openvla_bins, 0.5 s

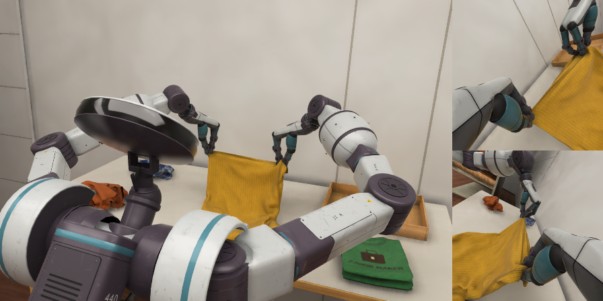R 201 37 1480, -11 93 36, -72 -32 62, 0, tips 21 44 155, 31 63 155, 6 65 156. L -67 -5 1592, 5 93 36, -74 28 -61, 0, tips 19 -51 154, 31 -59 154, 6 -65 155. Base. Camera 1487, 3 -95 -30

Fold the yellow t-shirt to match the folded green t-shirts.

144 160 177 122 139 124 0 128 128 128 128 128 128 128 128 128 143 160 176 121 113 129 0 128 128 128 128 128 128 128 128 128 128 128 128
